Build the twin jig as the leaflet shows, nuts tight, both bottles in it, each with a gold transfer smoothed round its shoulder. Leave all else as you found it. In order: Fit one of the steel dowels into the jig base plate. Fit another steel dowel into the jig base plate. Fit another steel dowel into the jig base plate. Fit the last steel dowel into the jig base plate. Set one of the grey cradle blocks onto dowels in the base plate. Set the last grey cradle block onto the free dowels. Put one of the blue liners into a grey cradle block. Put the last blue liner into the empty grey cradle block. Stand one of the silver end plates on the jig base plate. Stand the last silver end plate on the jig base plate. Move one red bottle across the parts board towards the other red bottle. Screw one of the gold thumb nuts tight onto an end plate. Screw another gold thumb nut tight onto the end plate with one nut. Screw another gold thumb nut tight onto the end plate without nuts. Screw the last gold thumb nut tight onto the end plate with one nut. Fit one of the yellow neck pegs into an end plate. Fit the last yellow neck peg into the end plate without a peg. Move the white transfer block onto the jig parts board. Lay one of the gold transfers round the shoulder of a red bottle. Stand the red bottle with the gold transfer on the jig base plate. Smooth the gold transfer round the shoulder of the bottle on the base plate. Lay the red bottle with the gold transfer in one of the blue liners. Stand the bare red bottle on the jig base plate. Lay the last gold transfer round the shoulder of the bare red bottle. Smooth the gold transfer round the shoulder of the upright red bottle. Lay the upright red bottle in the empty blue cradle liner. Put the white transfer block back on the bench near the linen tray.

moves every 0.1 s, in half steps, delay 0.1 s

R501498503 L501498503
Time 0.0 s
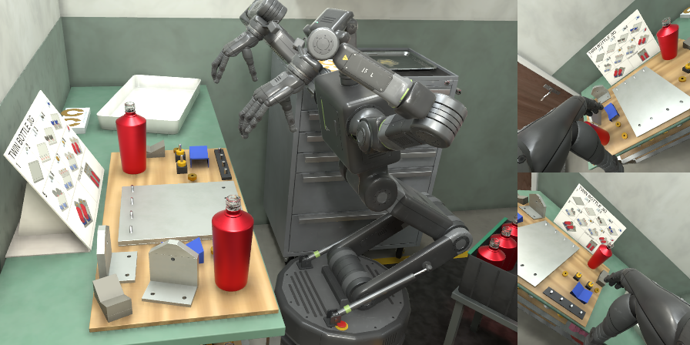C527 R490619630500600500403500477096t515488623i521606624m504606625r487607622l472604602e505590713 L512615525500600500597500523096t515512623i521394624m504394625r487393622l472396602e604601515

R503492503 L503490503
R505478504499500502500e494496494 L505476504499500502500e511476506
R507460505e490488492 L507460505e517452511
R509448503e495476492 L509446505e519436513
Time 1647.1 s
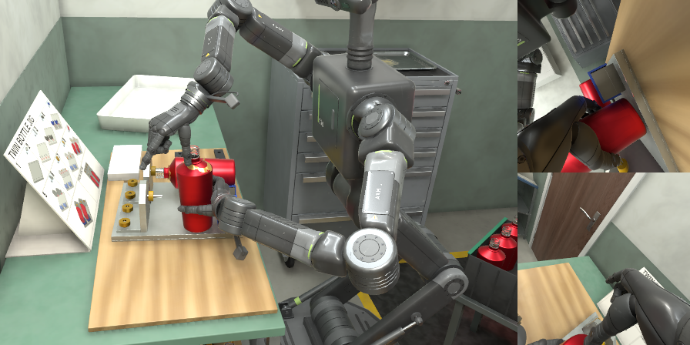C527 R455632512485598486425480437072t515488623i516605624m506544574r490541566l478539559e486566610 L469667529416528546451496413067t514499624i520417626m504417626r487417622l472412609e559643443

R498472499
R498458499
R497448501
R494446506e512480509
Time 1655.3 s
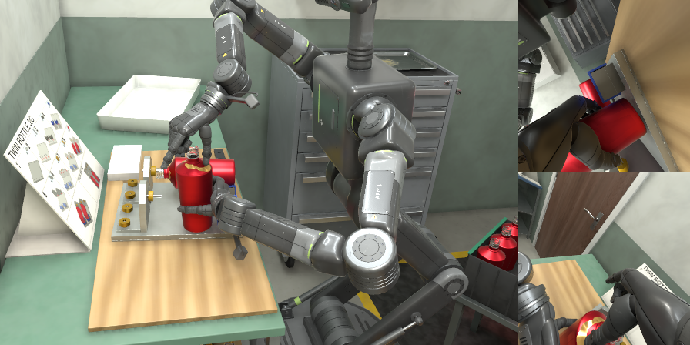C527 R466634517485598486425480437070t514489623i516605624m506544574r490541566l478539559e487562613 L469667529416528546451496413067t515499624i520417626m504418626r487417622l472413609e559643443

Rt501498500
hold
Lt500438483m501521493l502509502
R501494503
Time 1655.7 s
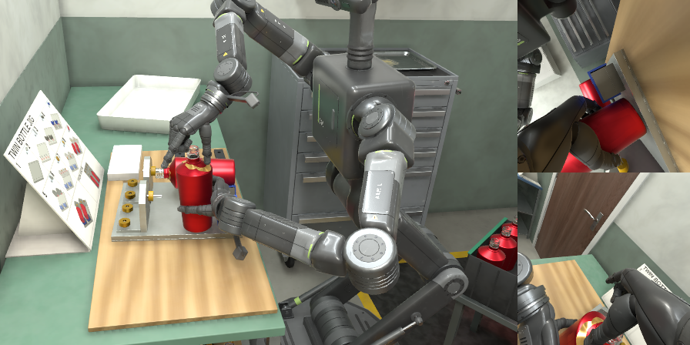C527 R466634516485598486425479437072t515487623i516605624m506544574r490541566l478539559e487562613 L469667529416528546451496413067t515499624i520417626m504418626r487417622l472413609e559643443

R503486503e509488499
R504474501
R504462501
R502452501
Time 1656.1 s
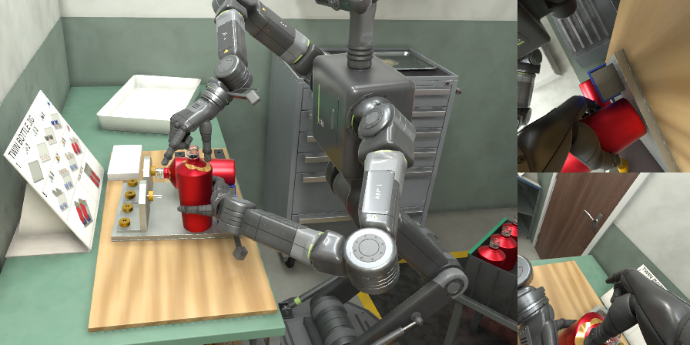C527 R467630516485598486425479437072t515487623i516605624m506544574r490541566l478539559e489560614 L469667529416528546451496413067t515499624i520417626m503417625r487417622l472412609e559643443

R501446503
R492452504
R475466506e505494510
R458482510e497504509
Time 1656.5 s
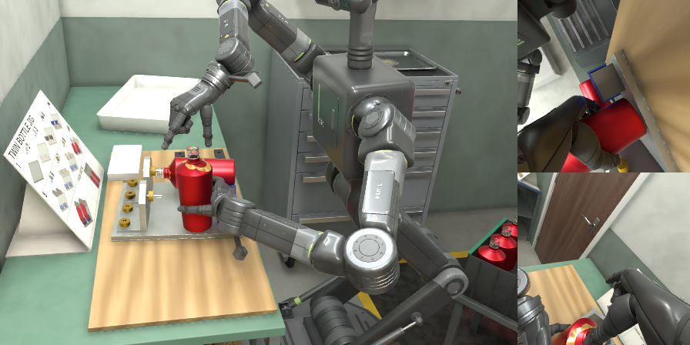C527 R466620516485598486425479437072t515487623i516605624m506544574r490541566l478539559e491557616 L469667529416528546451496413067t515499624i520417626m503417625r487417622l472412609e559643443

R449492511e490512511
R447496511e486516510
R447498511e485518507
R449498511e487516506
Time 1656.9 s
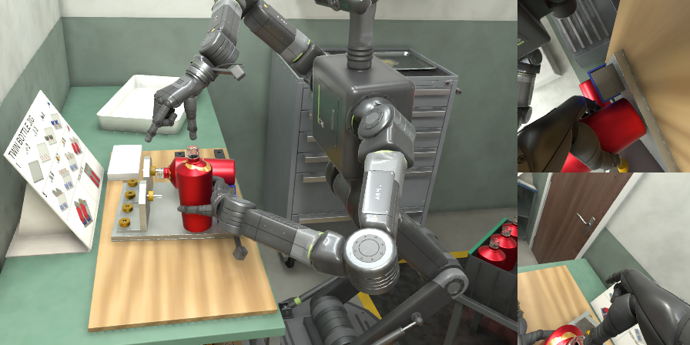C527 R455619518485598486425480437072t515487623i516605624m506544574r490541566l478539559e488560618 L469667529416528546451496413067t515499624i520417626m503417625r487417622l472412609e559643443

R454498511
R468498507
R485498505
R497498503
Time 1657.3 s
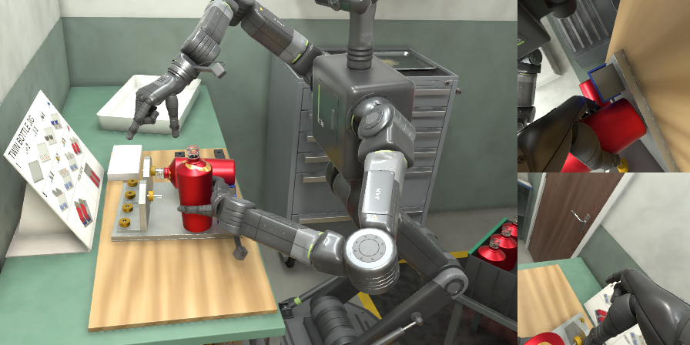C527 R447619520485598486425480437072t515487623i516605624m506544574r490541566l478539559e486563619 L469667529416528546451496413067t515499624i520417626m503417625r487417622l472412609e559643443

hold
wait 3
R504498501
hold
hold
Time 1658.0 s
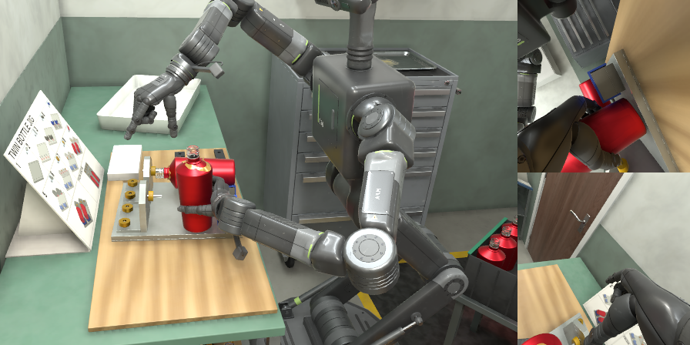C527 R447619520485598486425480437072t515487623i516605624m506544574r490541566l478539559e487563619 L469667529416528546451496413067t515499624i520417626m503417625r487417622l472412609e559643443

hold
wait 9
R515504501
R526510499
R524520498
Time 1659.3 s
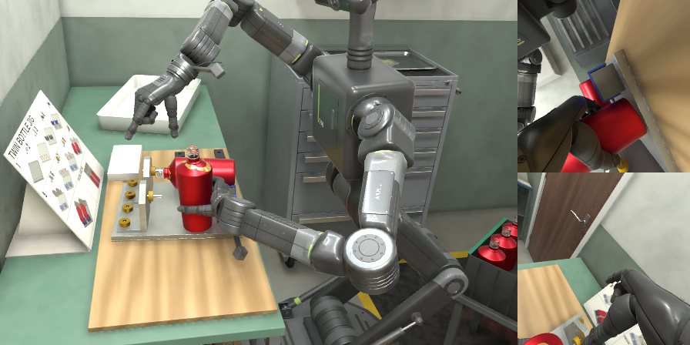C527 R449620519485598486425480437072t515487623i516605624m506544574r490541566l478539559e487562619 L469667529416528546451496413067t515499624i520417626m503417625r487417622l472412609e559643443

R513526500
R506530502
R504528501e498504495
R504524501
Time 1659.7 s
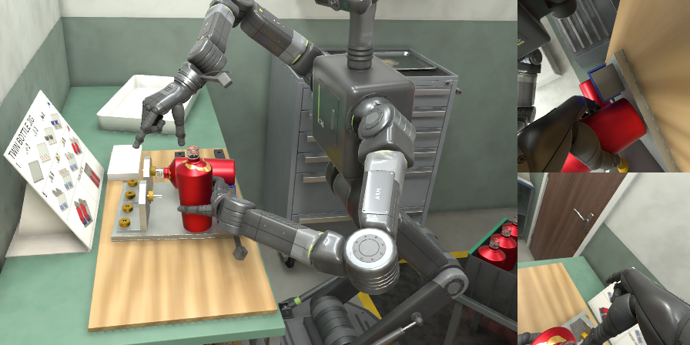C527 R451625519485598486425479437072t515488623i516605624m506544574r490541566l478539559e486564618 L469667529416528546451496413067t515499624i520417626m503417625r487417622l472412609e559643443

R501518503
R501516503
R501516503
R501514503
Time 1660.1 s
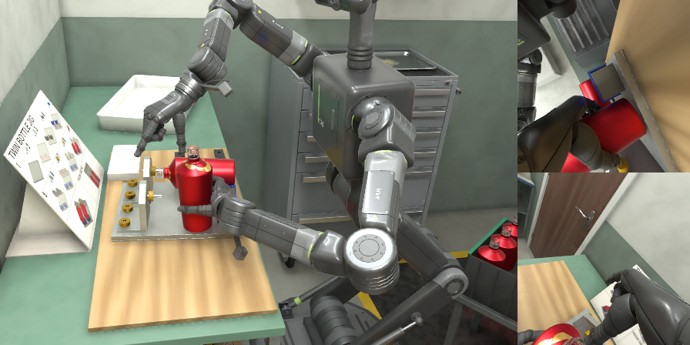C527 R451630519485598486425479437072t515487623i516605624m506544574r490541566l478539559e485565617 L469667529416528546451496413067t515499624i520417626m503417625r487417622l472412609e559643443

R501512503
R501506503
R501502503
hold
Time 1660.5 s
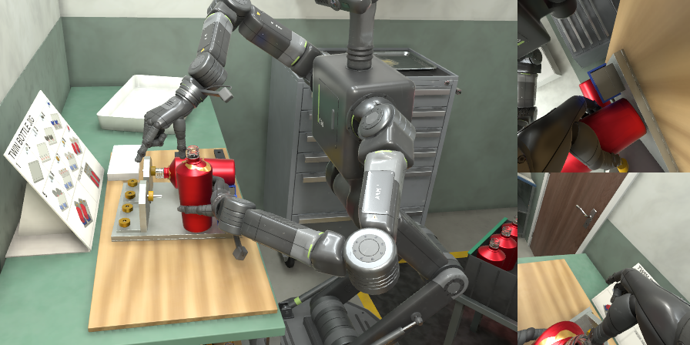C527 R452632519485598486425479437072t515487623i516605624m506544574r490541566l478539559e485566617 L469667529416528546451496413067t515499624i520417626m503417625r487417622l472412609e559643443

hold
hold
R501504503
R501510503
R499514502 Li501534492l501510502
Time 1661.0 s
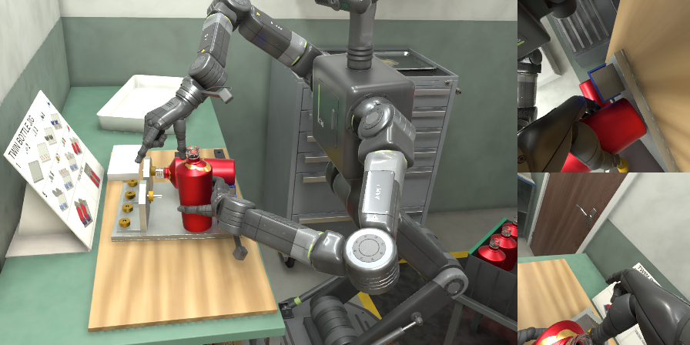C527 R452633519485598486425480437072t515488623i516605624m506544574r490541566l478539559e484566617 L469667529416528546451496413067t515499624i520417626m503417625r487417622l472412609e559643443

R499512502
R501508503
hold
R501504503t503500500
R499506504
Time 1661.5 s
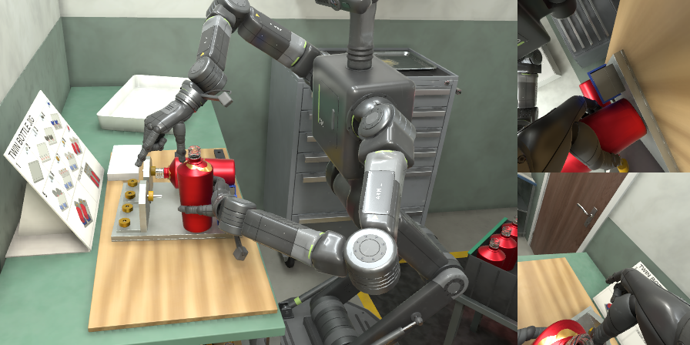C527 R451635519485598487425480436072t513488623i516605624m506544574r490541566l478539559e484567617 L469667529416528546451496413067t515499624i521417626m504417625r487417622l473412609e560643443

R498506506t504499500 Lm501521494l499510502
R497506508
Rt505499500
R500506506
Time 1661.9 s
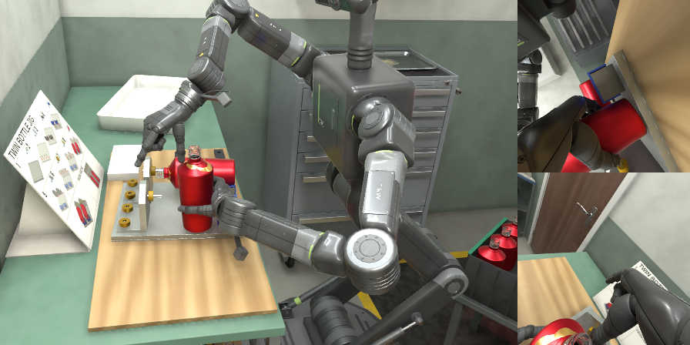C527 R451635520485598487425480436071t514489623i516605624m506544574r490541566l478539559e483568617 L469667529416528546451496413067t514499624i521417626m504417625r487417622l473412609e560643443

R500506506t504498500
R499506508
R501506509
R502506507
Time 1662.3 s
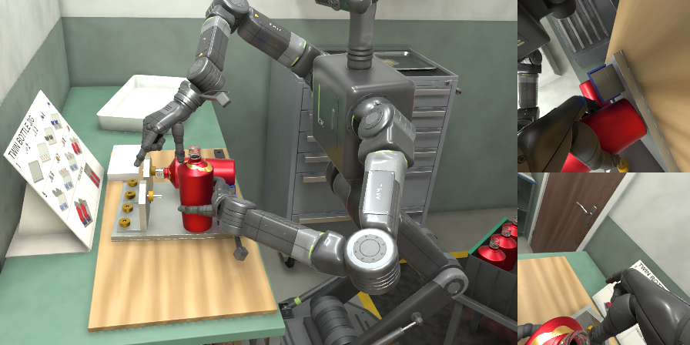C527 R450636521485598487425480436070t516489624i516605624m506544574r490541566l478539559e483568618 L469667529416528546451496413067t514499624i521417626m504417625r487417622l473412609e560643443

R502506507t502497499
hold
R501504504t501496499e492514505
R501498503t500495498e490516509
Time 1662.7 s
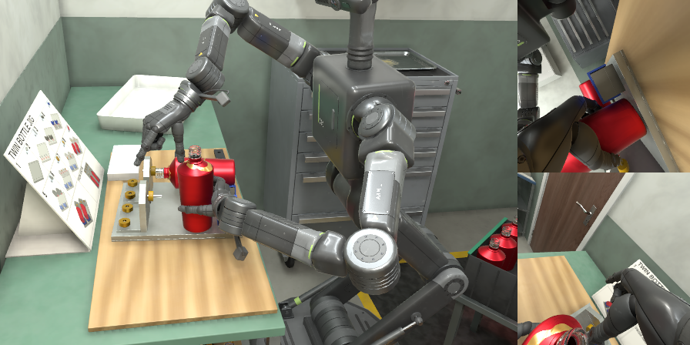C527 R450636522485598487425480436070t517490624i516605624m506544574r490541566l478539559e483569619 L469667529416528546451495413067t514499624i521417626m504417625r487417622l473412609e559643443

R501492503e495508507
R501486503t500496498
R501486503t499501501
Rt498503501
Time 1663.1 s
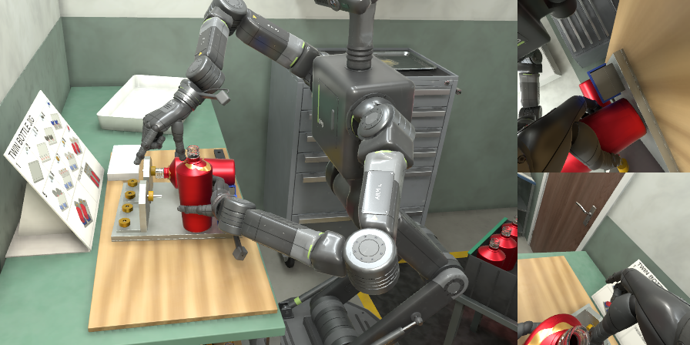C527 R450634522485598486425480437075t517484621i516605624m506544574r490541566l478539559e482569620 L469667529416528546451496413067t514499624i521417626m504417625r487417622l472412609e559643443

hold
Lt502438484l499510502
hold
R501496503
R499488504
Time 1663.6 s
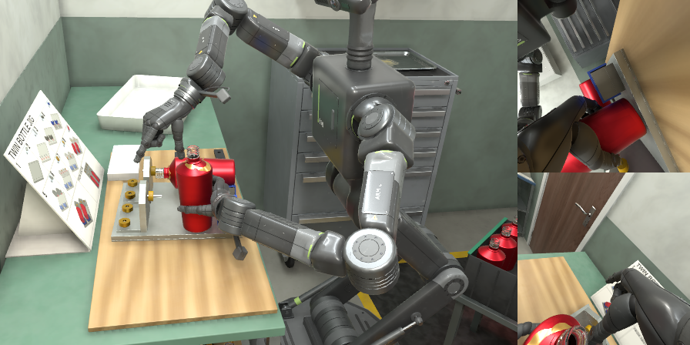C527 R450634522485598486425480437072t515487623i516605624m506544574r490541566l478539559e482569620 L469667529416528546451496413067t515499624i521417626m504417625r487417622l472413609e559643443

R499476504
R499466504
R499458504
R499452504
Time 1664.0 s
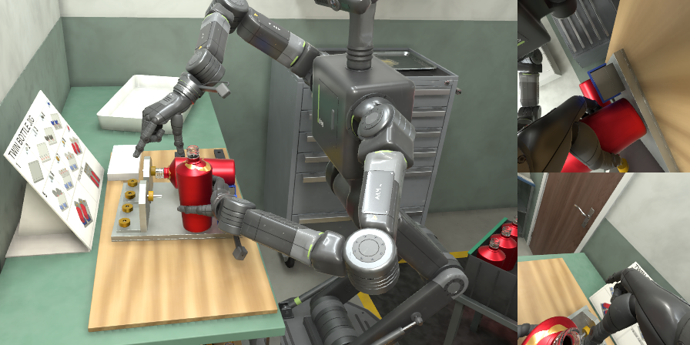C527 R450629522485598486425480437072t515487623i516605624m506544574r490541566l478539559e484567622 L469667529416528546451496413067t515499624i521417626m504417625r487417622l472413609e559643443

R499452504
R501458504e511482504
R502470505e509484503
R503484503
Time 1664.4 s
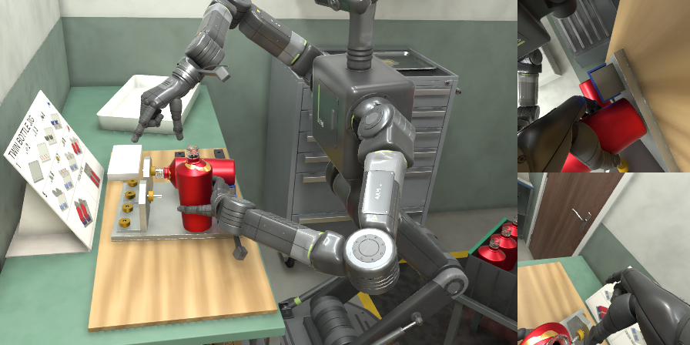C527 R450620522485598486425479437072t515487623i516605624m506544574r490541566l478539559e486564623 L469667529416528546451496413067t515499624i521417626m504417625r487417622l472413609e559643443

R501494503
hold
Li499534492r501511498l501510502
hold
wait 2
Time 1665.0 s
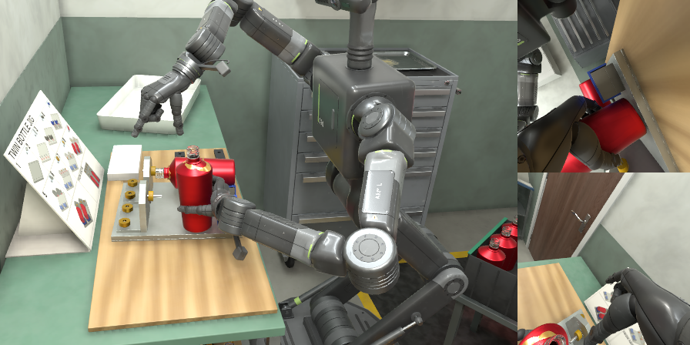C527 R450618523485598486425480437072t515487623i516605624m506544574r490541566l478539559e486563623 L469667529416528546451496413067t515499624i520417626m503417625r487417621l472413609e559643443

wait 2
R504500501
R518500492
R534500483
R545498476
R550498474
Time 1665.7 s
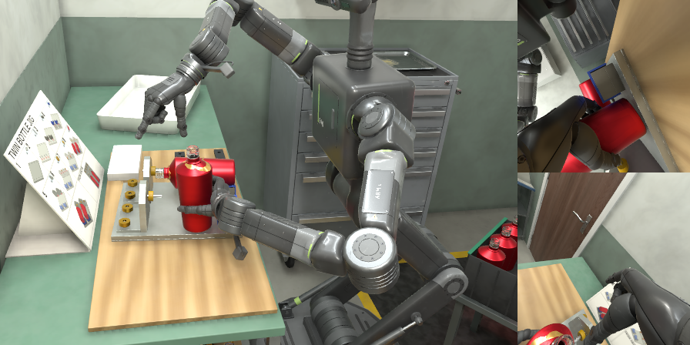C527 R454619520485598486425480437072t515487623i516605624m506544574r490541566l478539559e487562620 L469667529416528546451496413067t515499624i520417626m503417625r487417621l472413609e559643443

R552498474e515484469
R550502474e516484468
R542508477e513490471
R534516483
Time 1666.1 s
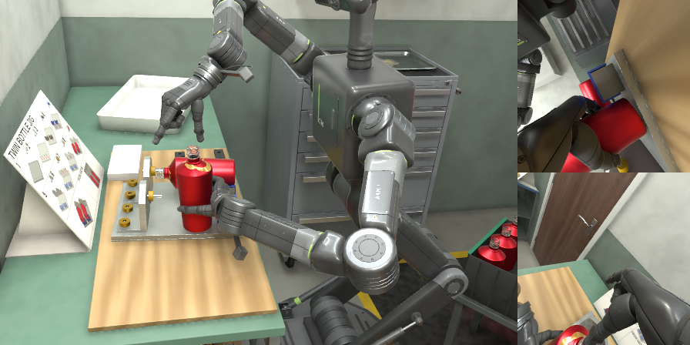C527 R465619514485598486425479437072t515487623i516605624m506544574r490541566l478539559e490559613 L469667529416528546451496413067t515499624i520417626m503417625r487417621l472413609e559643443

R520526492
R504530499
R499534504
R499534504
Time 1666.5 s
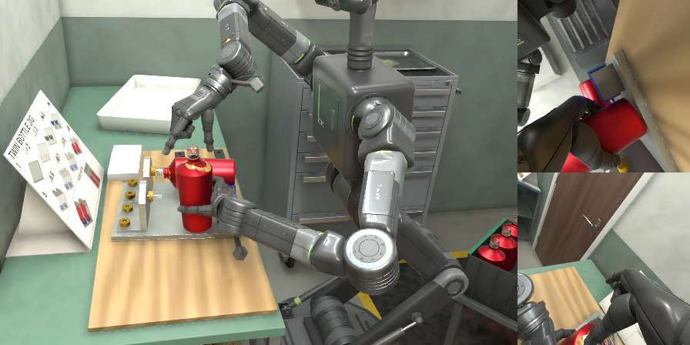C527 R468625512485598486425479437072t515487623i516605624m506544574r490541566l478539559e489561611 L469667529416528546451496413067t515499624i520417626m503417625r487417621l472413609e559643443

R499530504
R499524502
R499520504e498504495
R499518504
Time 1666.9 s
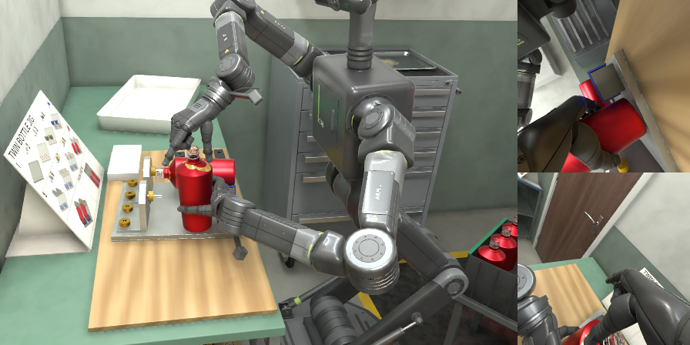C527 R468631512485598486425480437072t515487623i516605624m506544574r490541566l478539559e487564610 L469667529416528546451496413067t515499624i520417626m503417625r487417621l472413609e559643443

R499514502
R501514503
R499508502
hold
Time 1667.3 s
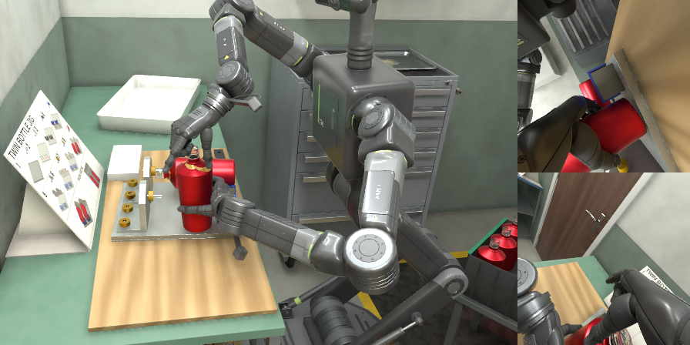C527 R468635512485598486425480437072t515487623i516605624m506544574r490541566l478539559e486565609 L469667529416528546451496413067t515499624i520417626m503417625r487417621l472413609e559643443

hold
hold
R501502503
R501506503
R501508503
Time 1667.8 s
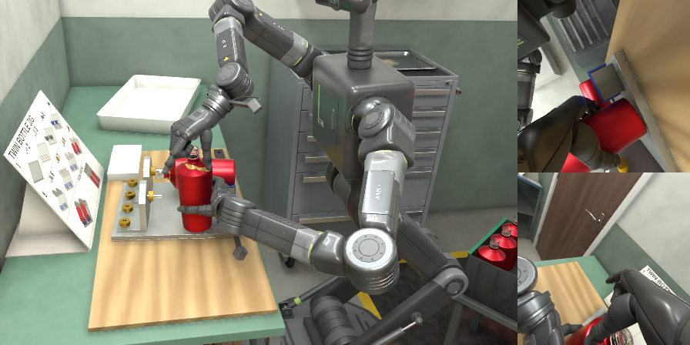C527 R468636512485598486425479437072t515487623i516605624m506544574r490541566l478539559e486565609 L469667529416528546451496413067t515499624i520417626m503417625r487417621l472413609e559643443

R499508502
R499504504
R496498505 Lt500438484l501509502
R495496507
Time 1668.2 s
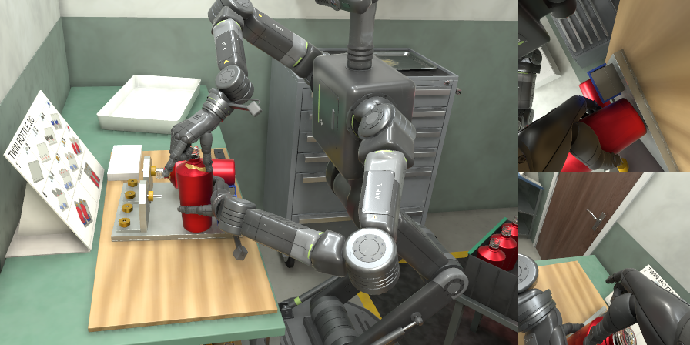C527 R467637512485598486425480437073t516487622i516605624m506544574r490541566l478539559e486566609 L469667529416528546451496413067t515499624i520417626m503417625r487417621l472413609e559643443

hold
R496496505t498501501
R494496504
R494494504t497502500
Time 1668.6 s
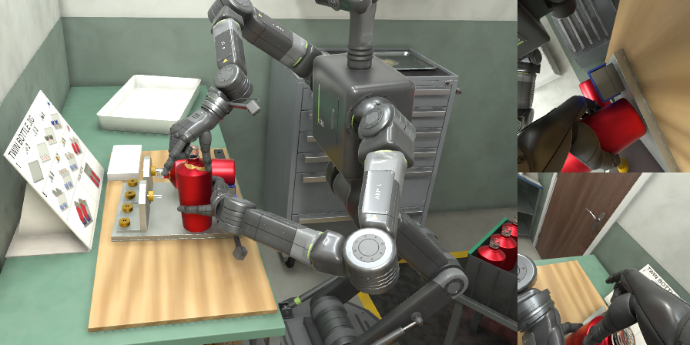C527 R467636513485598486425480437072t517487623i516605624m506544574r490541566l478539559e486566610 L469667529416528546451496413067t515499624i520417626m503417625r487417621l472412609e559643443

R496496505
R496496505t496502500
R496496505
hold
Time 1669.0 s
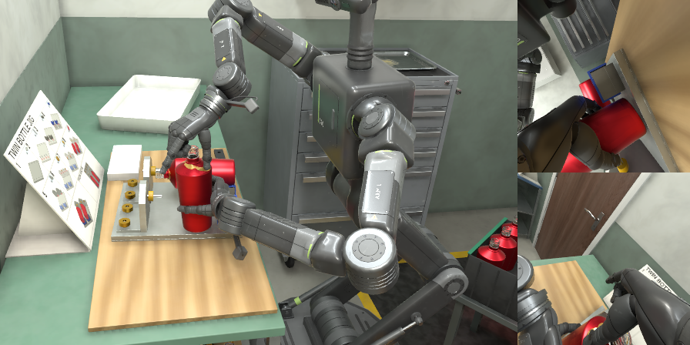C527 R466635513485598486425480437072t516488623i516605624m506544574r490541566l478539559e486566611 L469667529416528546451496413067t515499624i520417626m503417625r487417621l472412609e559643443

R499496504
R499492502
R504488501t497501501
R510490508t499500501
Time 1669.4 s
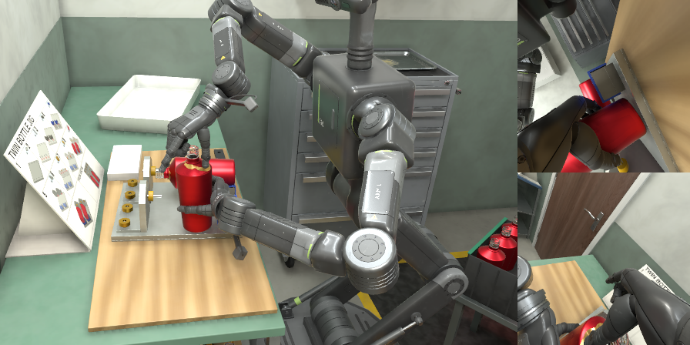C527 R465634514485598486425480437071t513489623i516605624m506544574r490541566l478539559e486565611 L469667529416528546451496413067t515499624i520417626m503417625r487417621l472412609e559643443

R514496514t502499500
R515504518e505490510
R514512520
R509514516
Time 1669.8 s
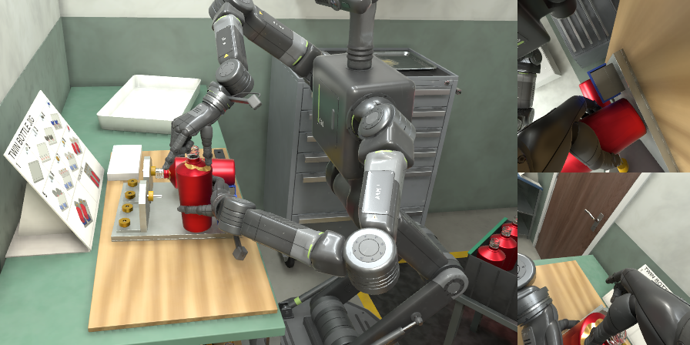C527 R468635516485598486425479437072t514487623i516605624m506544574r490541566l478539559e487564613 L469667529416528546451496413067t515500624i520417626m503417625r487417621l472412609e559643443

R502512507
hold
R497500501
R495498502
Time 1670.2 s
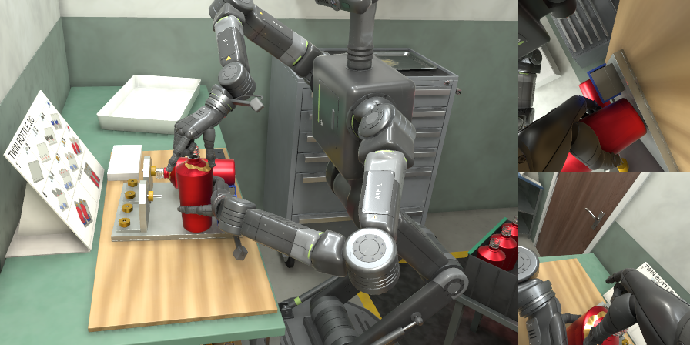C527 R469636517485598486425480437073t515486622i516605624m506544574r490541566l478539559e486564613 L469667529416528546451496413067t515500624i520417626m503417625r487417621l472412609e559643443

R495498502t500502501
R495496502t499503501
R495496502
R496496501t498504501
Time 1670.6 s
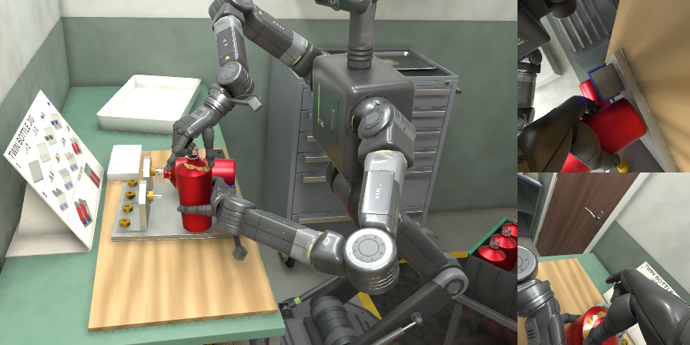C527 R468636517485598487425480437074t516486622i516605624m506544574r490541566l478539559e486564614 L469667529416528546451496413067t515499624i520417626m503417625r487417621l472412609e559643443

R496496501t498504501
R495496502
R495496502
R495496502t498504501
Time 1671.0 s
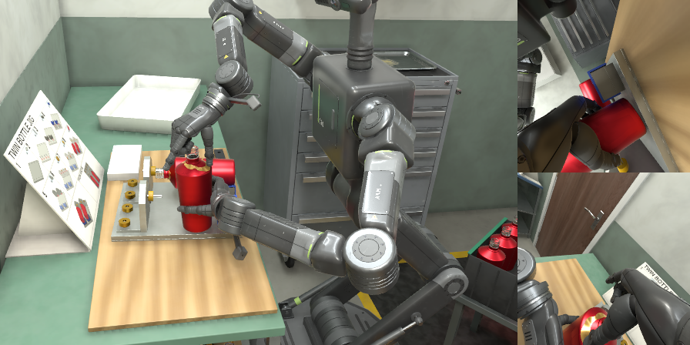C527 R467635517485598486425480437073t516487623i516605624m506544574r490541566l478539559e486564614 L469667529416528546451496413067t515500624i520417626m503417625r487417621l472412609e559643443

R497494501
R499492502
R501490503
R503492503t499502501
